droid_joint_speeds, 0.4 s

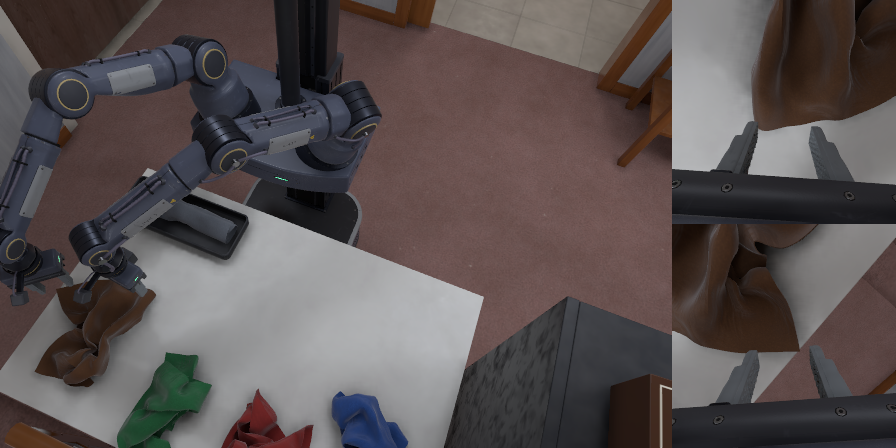R joints 12 62 7 48 -28 69 -39, 647 -302 868, 0 0 -100, 65 -76 -1, 50. L joints -37 84 -18 34 1 73 26, 582 -142 865, 0 1 -100, -12 -99 -1, 51. Torso joints 528. Base. Camera 799 403 1940, -45 -13 -88, -36 93 5

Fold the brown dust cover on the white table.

[0.02, 0.10, -0.01, -0.02, -0.01, -0.08, 0.00, 0.54, 0.02, 0.08, 0.00, -0.02, 0.00, -0.06, 0.00, 0.54, 0.000, 0.000, 0.000, 0.000]
